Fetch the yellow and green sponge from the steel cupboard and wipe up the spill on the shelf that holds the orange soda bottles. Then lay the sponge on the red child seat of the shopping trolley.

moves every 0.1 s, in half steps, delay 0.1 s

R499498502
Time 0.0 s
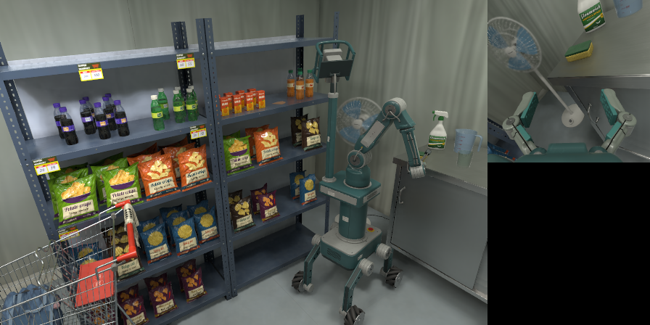C523 R741701680546507589580541456070

B499499502
B496497508
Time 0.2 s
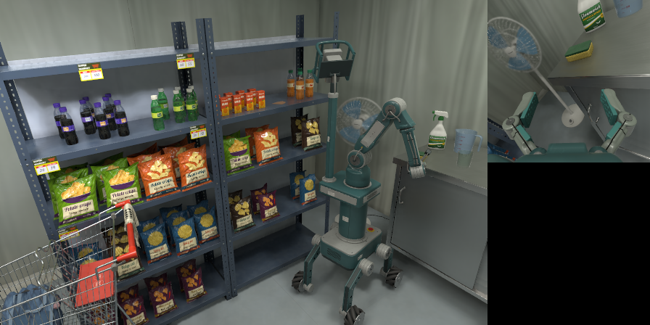C523 R741701680546507589580541456070

B491493515
B487489523
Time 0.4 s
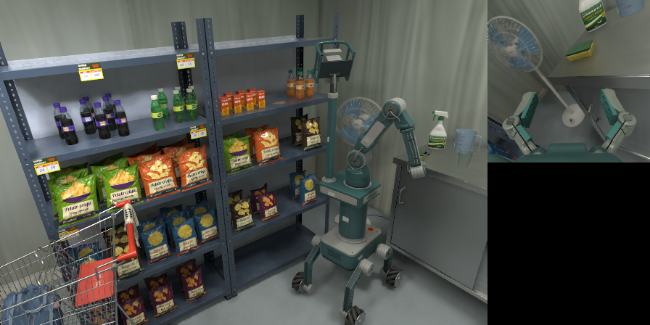C523 R740701681544507590581541457070

B483485531
B479482538
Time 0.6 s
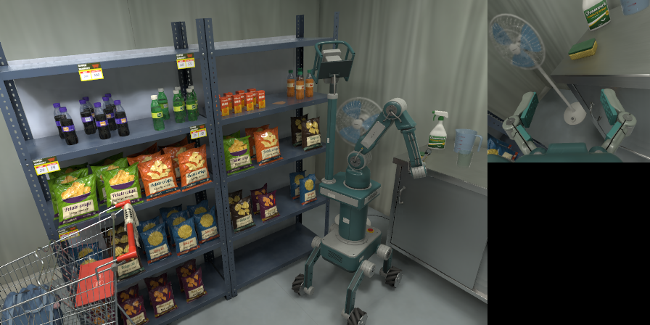C523 R740701680540507592582541461070

B475479545
B472475552
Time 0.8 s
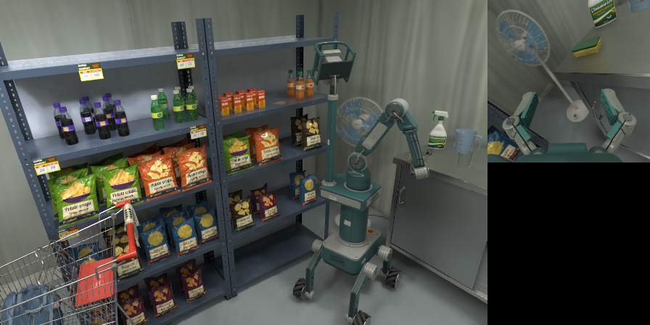C523 R739701678534507594585541466070

B469472558
R502498497 B466470563
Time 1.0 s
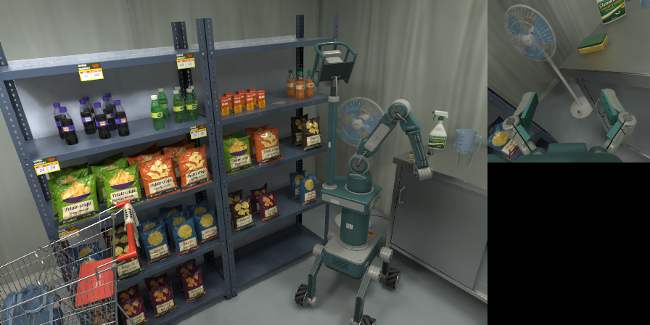C523 R739701677525507596587541474070

B463467568
B461465573
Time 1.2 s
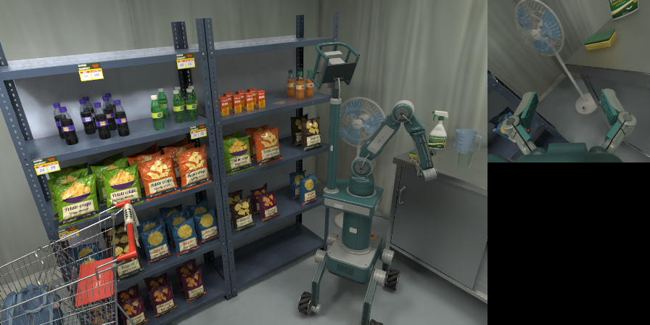C523 R738701675518507598589541480070

B460463577
B459461579
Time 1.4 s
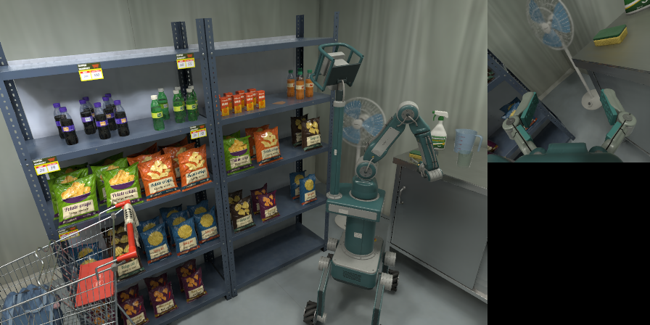C523 R738701673507507599591541490070

B457460582
B456459584
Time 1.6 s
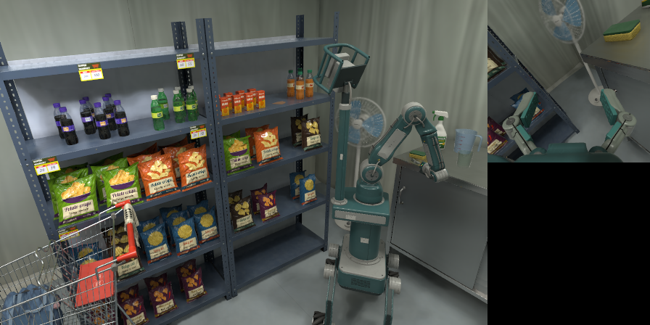C523 R738701670492507599591541504070

B456459585
B456459584
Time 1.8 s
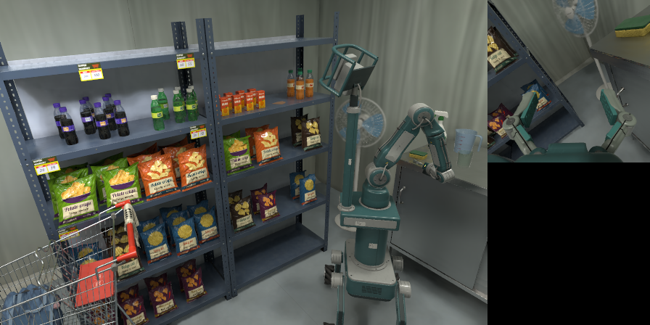C523 R738701668483507598590541513070

B456459583
B456460583
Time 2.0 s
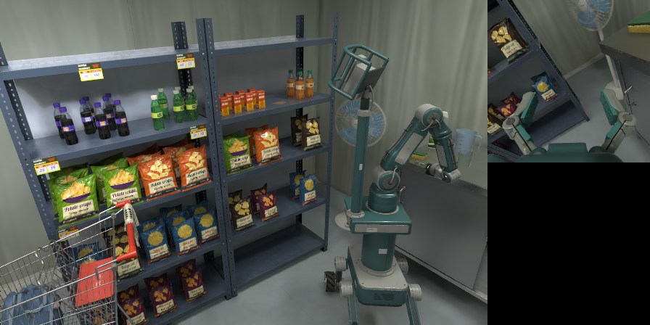C523 R739701665467507594587541527070

B458461581
B460463578
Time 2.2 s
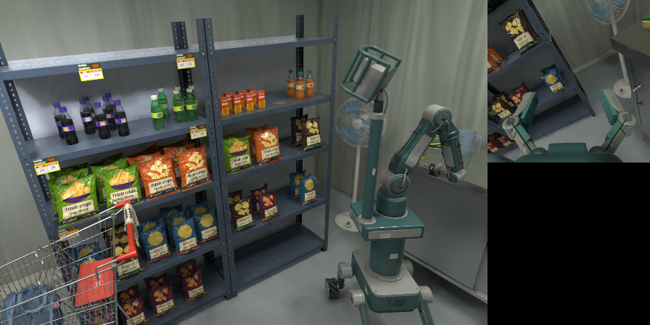C523 R740701663456507590583541537070

B461464574
B462466570
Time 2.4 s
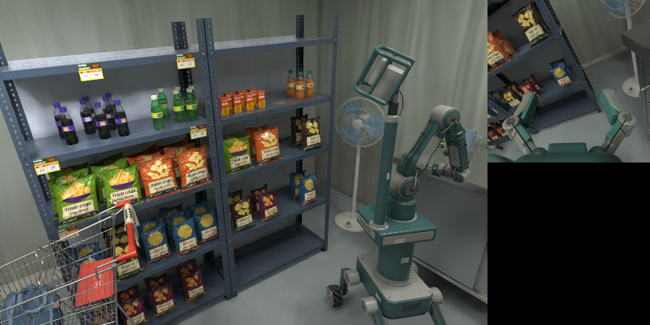C523 R740701662449507585580541544070

B465469565
B469472559
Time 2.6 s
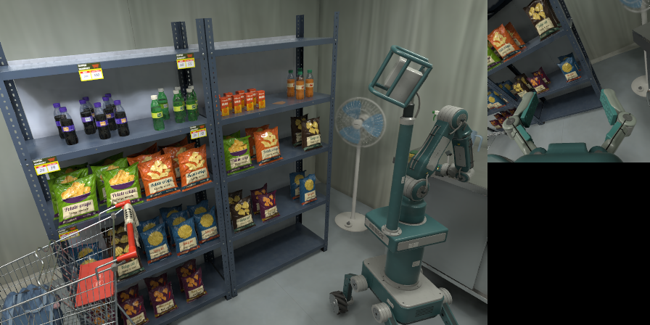C523 R742701660438507578573541554070

B472475554
B474478548
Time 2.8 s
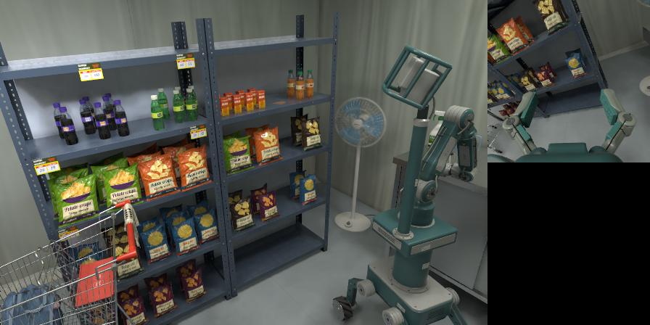C523 R743701659432507573569541560070

B478481541
B482484533
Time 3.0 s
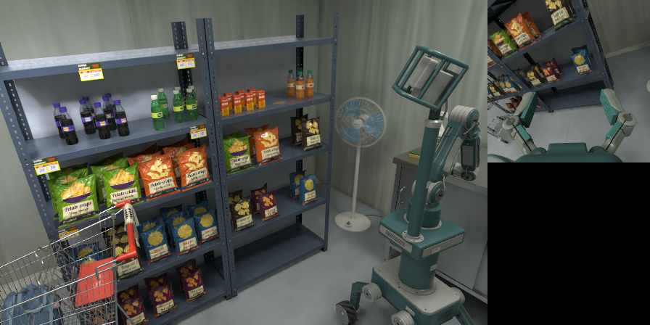C523 R744701658427507568565541564070

B486488526
B490492518
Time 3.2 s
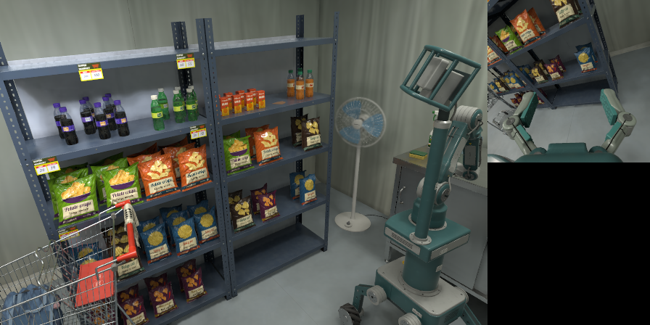C523 R745701657425507565562541567070

B494496510
hold
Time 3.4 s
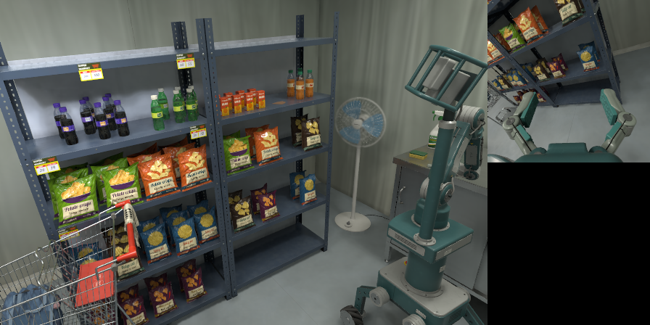C523 R745701657424507564561541568070

hold
hold
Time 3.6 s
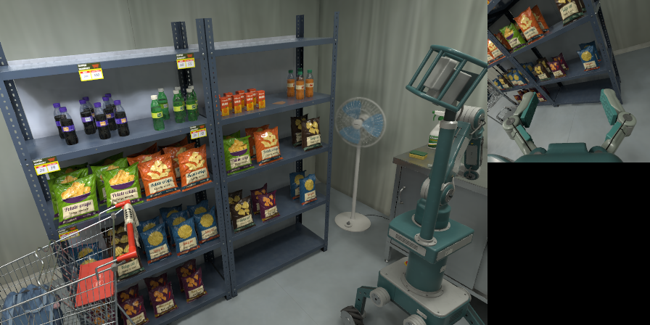C523 R744701657423507564561541568070

hold
hold
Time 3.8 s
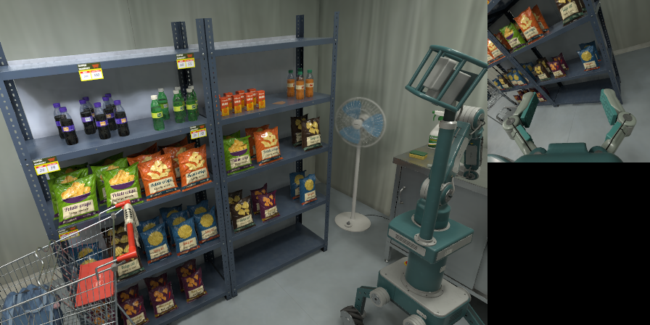C523 R744701657424507564561541568070

R509498519499500494500
R521498540497498488500
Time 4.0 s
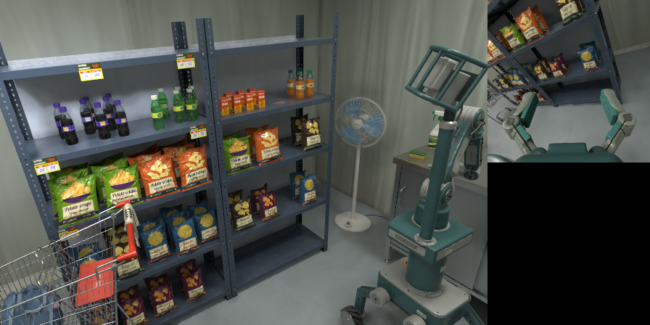C523 R745701658424509564561540568070

R533496564495496479500
R540494581493496475500
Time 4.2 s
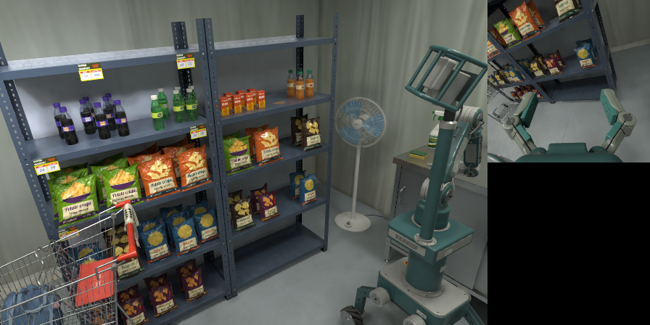C523 R749701665423515563563537568070

R543494591493498472500
R544494592493498472500
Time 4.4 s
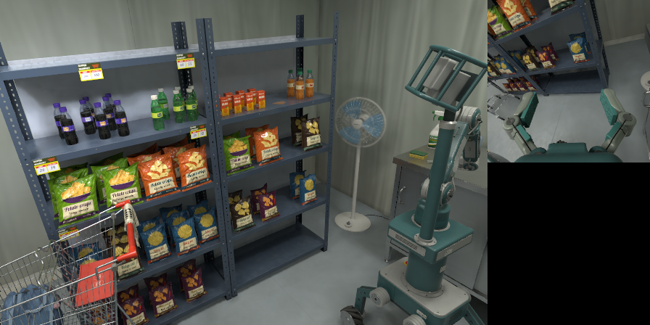C523 R754701675424524561565533568070

R544494592493498472500
R544494592491498471500
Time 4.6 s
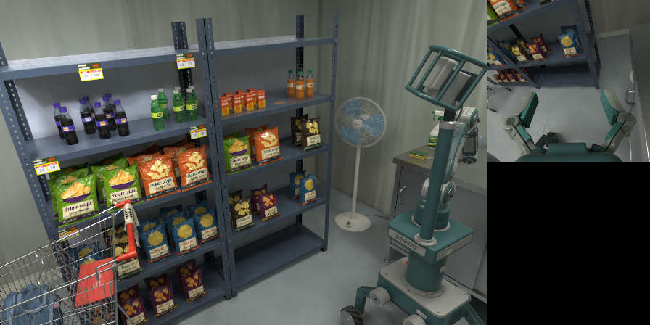C523 R759701685427534559568528568070

R544496592491500471500
R544496592493500472500
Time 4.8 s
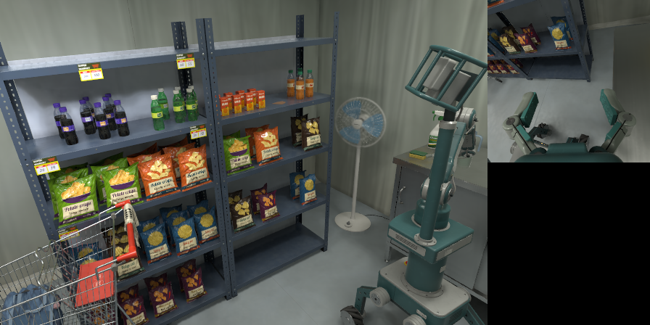C523 R763701695430543557570523568070

R544494592493500472500
R542494592491500471500
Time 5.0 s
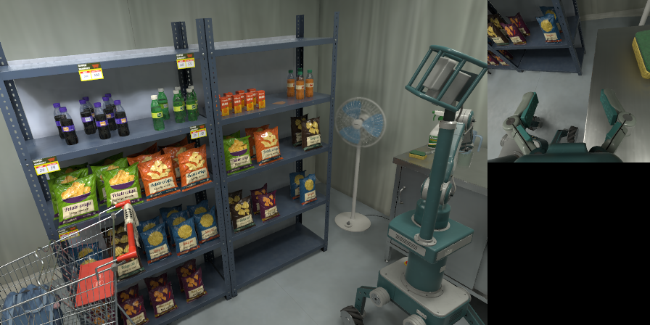C523 R767701702433549556571520568070

R542494592491502469500
R542496592492502470500
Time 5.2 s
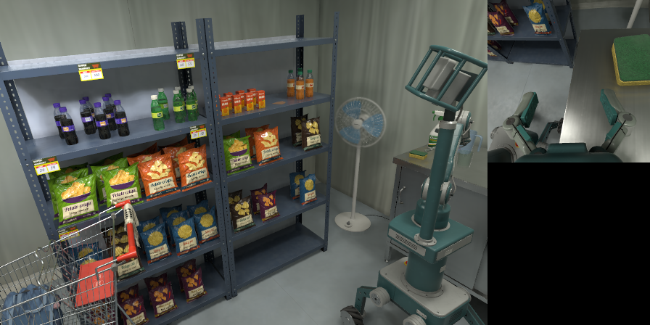C523 R772700712439558553572514567070

R542496592491502471500
R540498588490502473500
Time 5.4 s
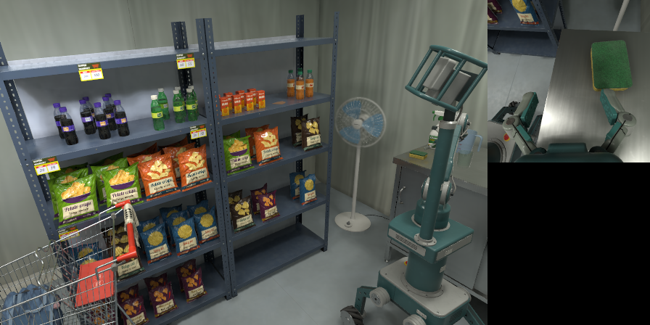C523 R776700723446566552574509567070

R534496572493504475500
R524496552496504482500
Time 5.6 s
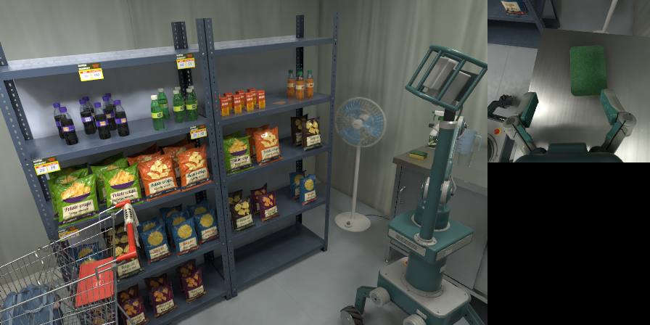C523 R781700732452573549575504566070

R511496525498502489500
R504498505
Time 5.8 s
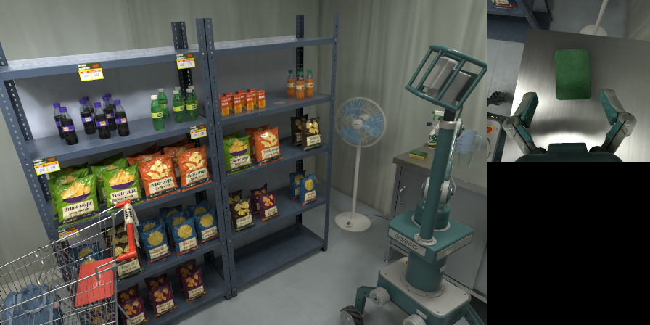C523 R783700737458577548576500566070

hold
hold
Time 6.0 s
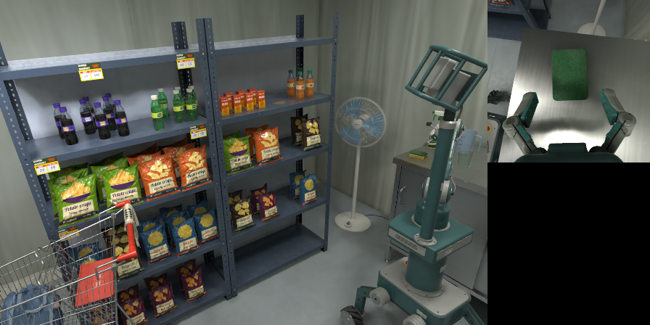C523 R783700737458577549576500565070

hold
hold
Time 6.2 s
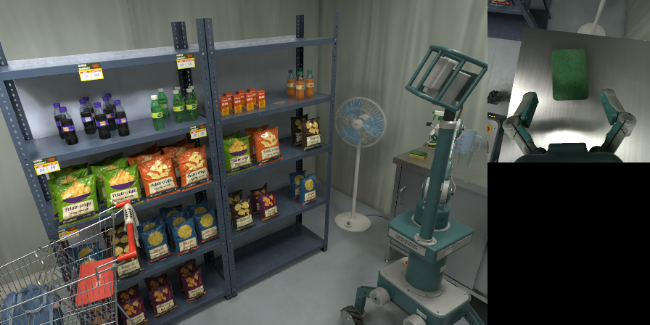C523 R783700737458577549576500565070

R498494496
hold
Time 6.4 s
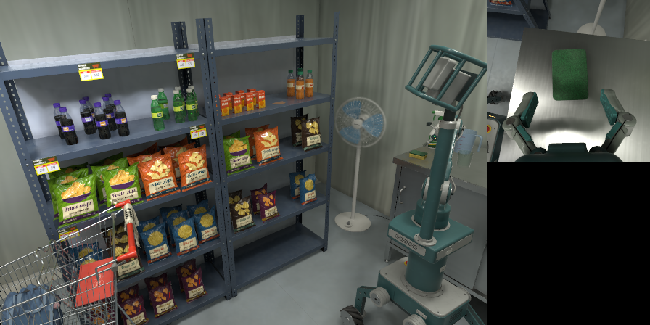C523 R783700737458577549576500565070

R498494496
hold
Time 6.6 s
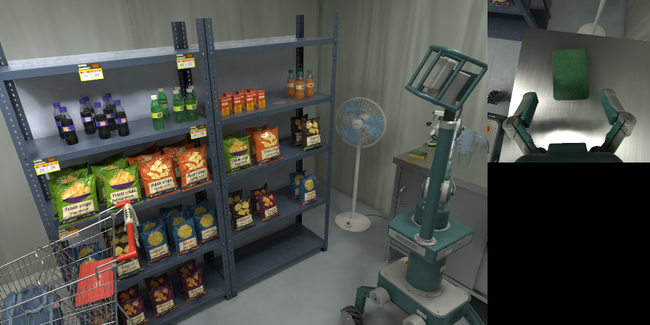C523 R783700737458577549576500565070

hold
hold
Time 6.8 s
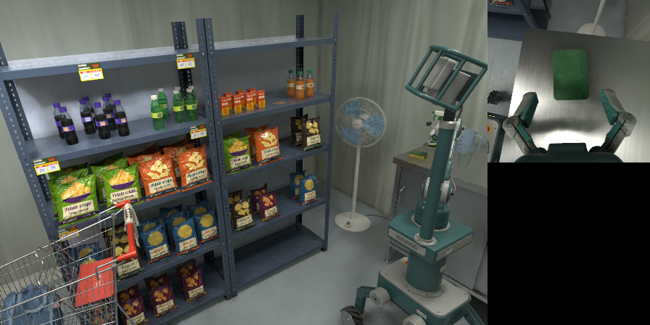C523 R783700737458577549576500565070

R492516507
R484538518
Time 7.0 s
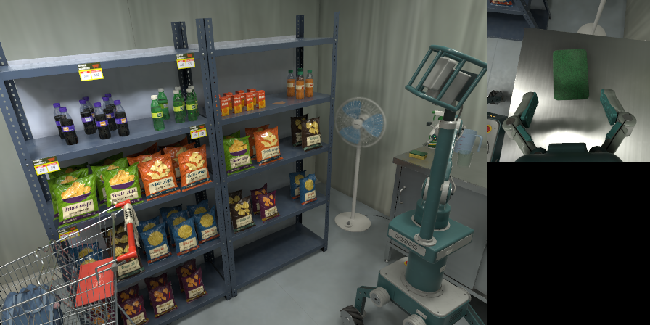C523 R783700737458577549576500565070

R478556526500502500500
R478562526
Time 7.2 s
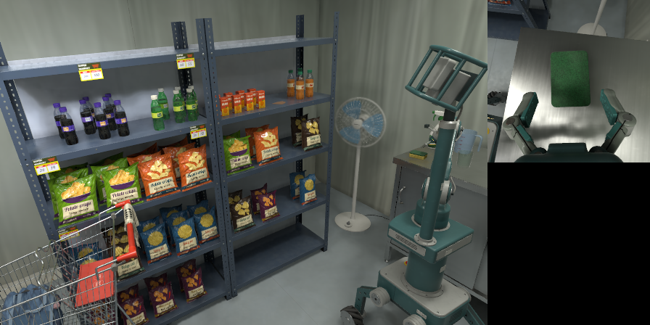C523 R781705740458577549576500565070

R480562520
R486552512
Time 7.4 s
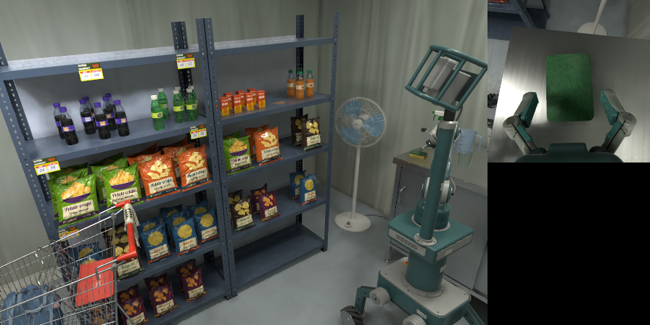C523 R779713743459577549576500565070

R490538507
R494524505
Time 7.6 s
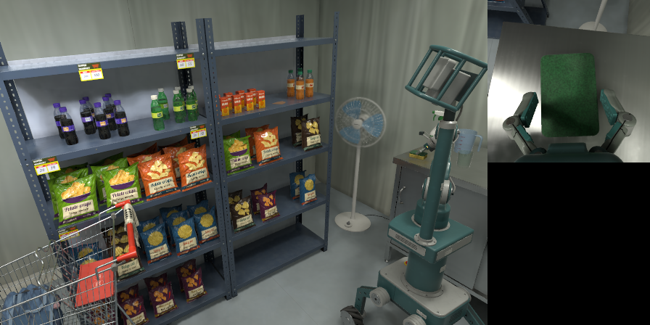C523 R777719744459577549576500565070

R496512502
R500500497500500500500
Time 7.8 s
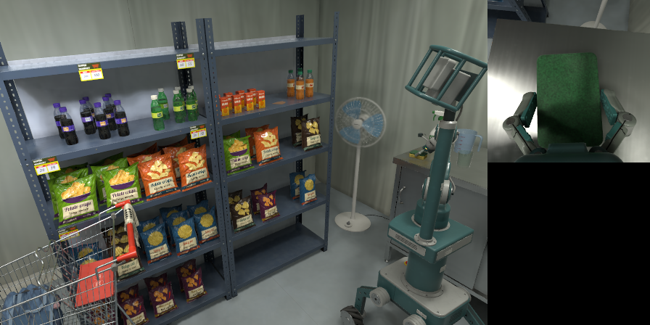C523 R777721745458577549576500565070

hold
hold
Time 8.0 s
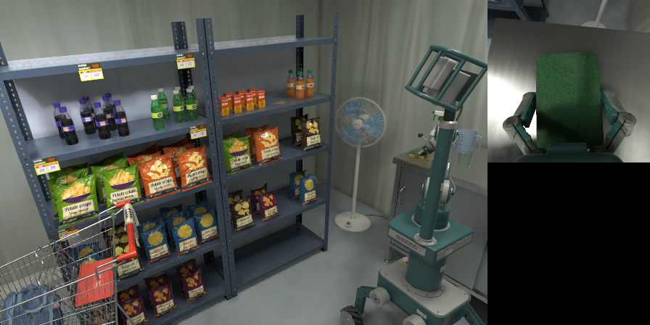C523 R777721745458577549576500565070

R500496497500500500474
hold
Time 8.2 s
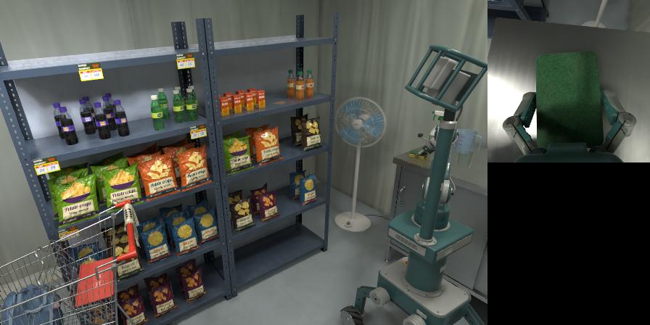C523 R777721745458577549576500565070

hold
hold
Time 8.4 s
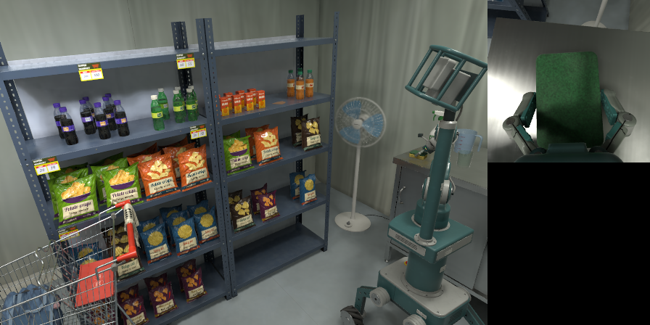C523 R777721745458577549576500565070

hold
hold
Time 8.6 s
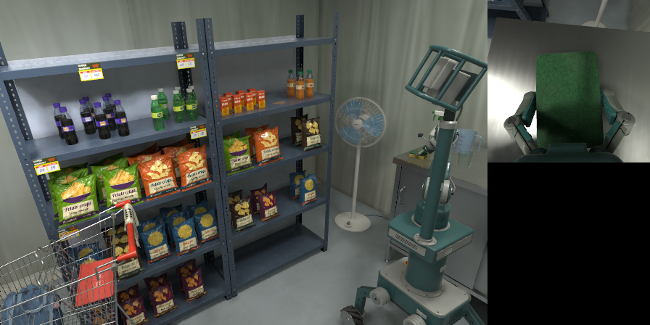C523 R777721745458577549576500565059

hold
R498500499500500500493
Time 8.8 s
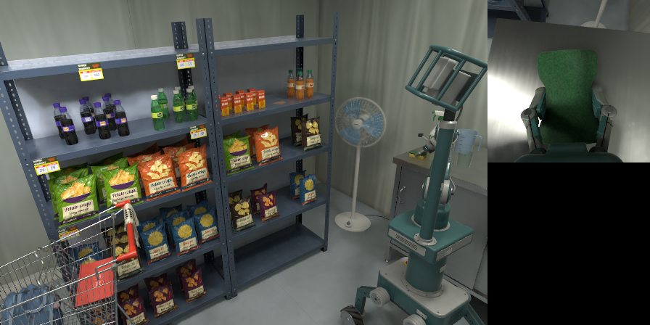C523 R777721745458577549576500565046

hold
hold
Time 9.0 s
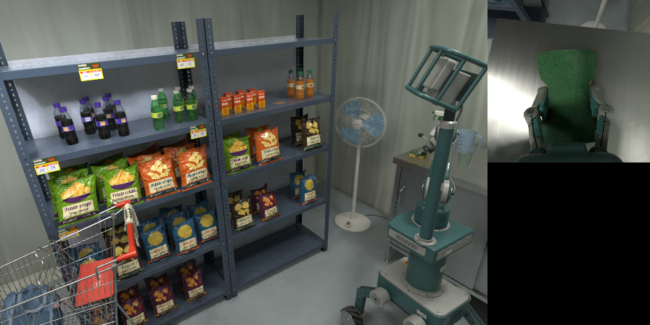C523 R777721745458577549576500565043

hold
hold
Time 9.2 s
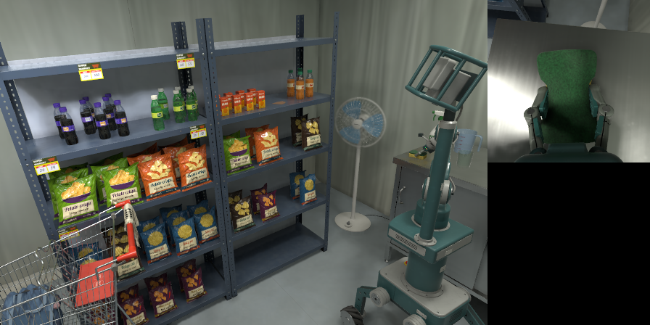C523 R777721745458577549576500565043

R497476498
R494450495
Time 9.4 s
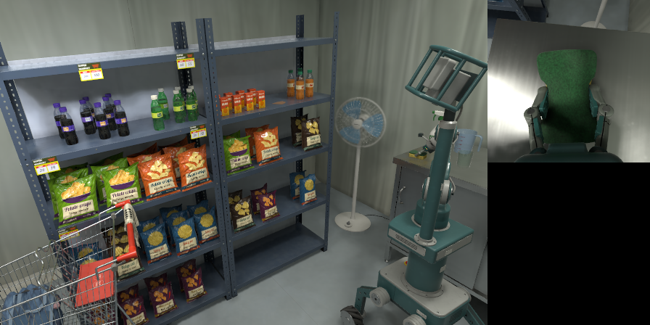C523 R777720745458577549576500565043

R486418492502502501500
R476400485503502502500
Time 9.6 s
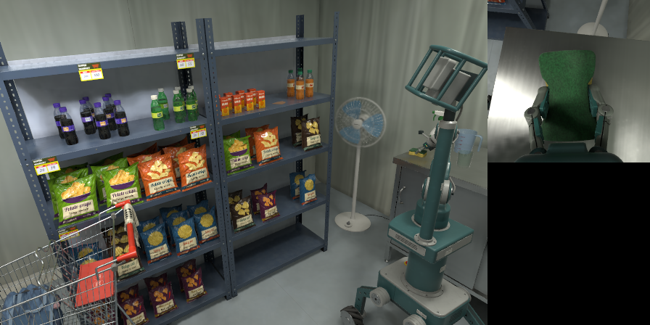C523 R776712744458576549577500564042

R468392476503502502500
R461396472503502502500
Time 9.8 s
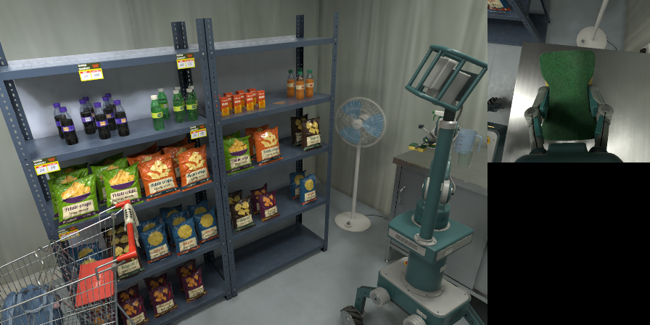C523 R773700742458575551577500563042

R455398470503502502500
R449400468502502501500
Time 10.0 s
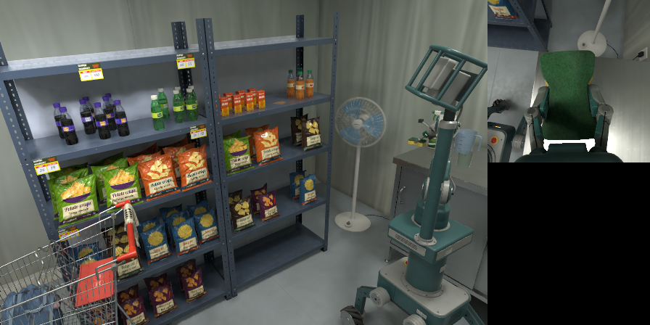C523 R769692740458575552578500563042

R444404464502502501500
R442406460
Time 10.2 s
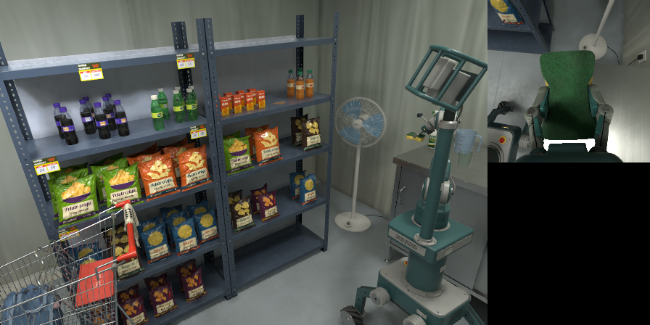C523 R762680736459574553579500562042

R441410459500500503500
R439412458502502504500
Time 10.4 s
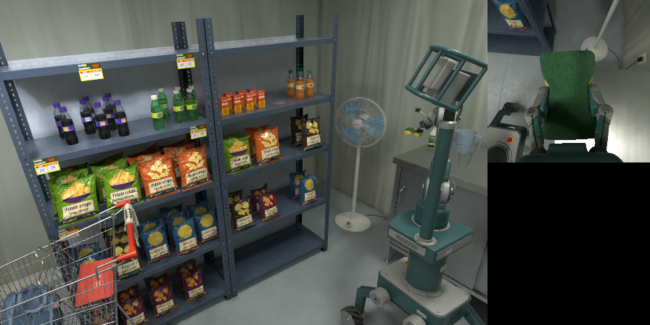C523 R756670732458573553579500562042

R438414460
R436414458503500502500
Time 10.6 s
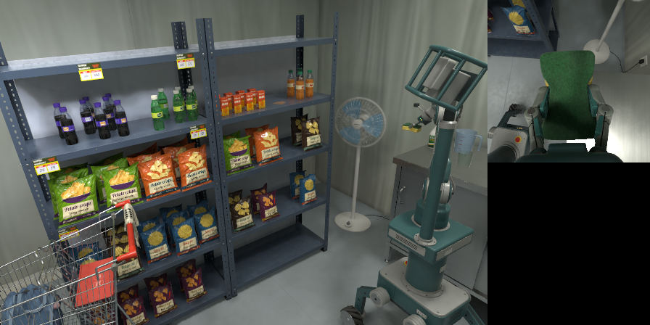C523 R751663729458573554579500561042

R436414456
R436414456503500502500
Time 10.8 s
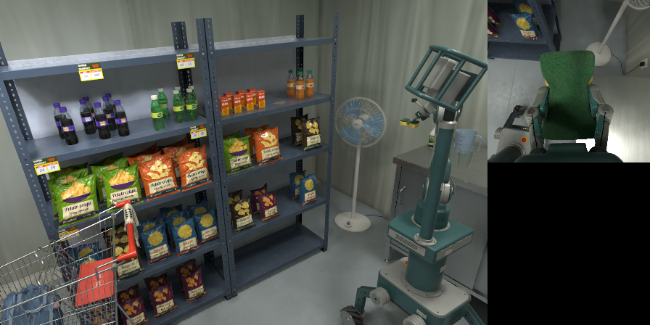C523 R744654725458572555579500561042

R437416457
R439414455502502504500
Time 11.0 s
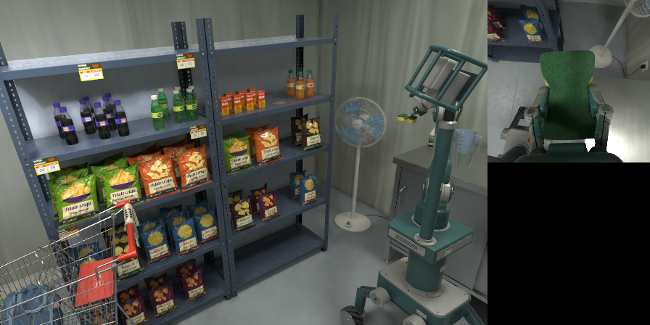C523 R735643719457571556579500561042

R438414452
R438416452502502501500
